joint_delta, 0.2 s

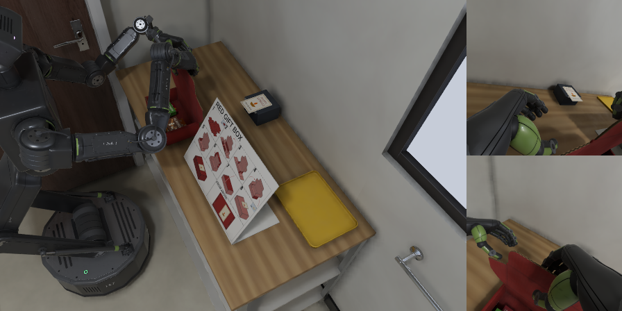R joints 72 7 -49 83 44 -85 54, 576 65 237, -4 33 -94, 99 16 1, 34, tips 15 22 124, 21 71 125, 4 72 125, -12 72 122, -27 74 109. L joints 42 17 7 76 62 -78 19, 626 206 173, 2 -85 -53, -100 -2 0, 48, tips 15 -15 124, 21 -78 126, 4 -79 125, -12 -79 122, -27 -81 109. Torso joints 394. Base. Camera 224 -1043 1188, 29 54 -79, 90 -44 3

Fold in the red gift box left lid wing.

R500500500500500500500493t500504500i500496500m500496500r500495500l500495500 L500500500500500500500501t500500500i500500500m500500500r500500500l500500500 B500500500
